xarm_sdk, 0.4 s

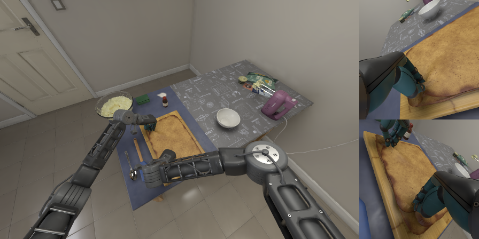R 435 78 815, 0 0 -100, 94 -34 0, 0, tips 14 36 123, 21 46 124, 4 47 125, -13 47 122. L 633 190 814, 0 -1 -100, -63 77 -1, 0, tips 16 -36 123, 21 -48 125, 4 -45 125, -13 -46 122. Base. Camera 233 3 1490, 58 3 -82, 5 -100 0
right.set_servo_cartesian([434.9, 78.2, 815.1, 179.8, -0.1, 70.0])
right.set_gripper_position(0)
right.move_thumb(13.8, 36.0, 122.6)
right.move_index(21.2, 46.4, 124.3)
right.move_middle(4.0, 46.6, 125.3)
right.move_ring(-12.9, 47.1, 121.9)
left.set_servo_cartesian([632.6, 190.2, 814.4, -179.3, -0.4, -140.6])
left.set_gripper_position(0)
left.move_thumb(15.6, -36.0, 122.8)
left.move_index(21.3, -48.3, 125.0)
left.move_middle(3.9, -45.2, 124.8)
left.move_ring(-12.7, -46.4, 121.5)
base.move(0.0, 0.0, 0.0)

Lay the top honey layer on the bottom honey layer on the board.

right.set_servo_cartesian([434.3, 78.6, 814.8, 179.8, -0.1, 70.0])
right.set_gripper_position(139)
right.move_thumb(14.9, 28.4, 124.0)
right.move_index(21.2, 65.5, 125.5)
right.move_middle(4.3, 65.4, 126.0)
right.move_ring(-12.9, 67.2, 121.8)
left.set_servo_cartesian([632.0, 190.8, 814.3, -179.4, -0.4, -140.7])
left.set_gripper_position(144)
left.move_thumb(15.1, -28.4, 123.7)
left.move_index(21.3, -65.7, 126.2)
left.move_middle(4.0, -66.3, 125.3)
left.move_ring(-13.2, -67.5, 122.6)
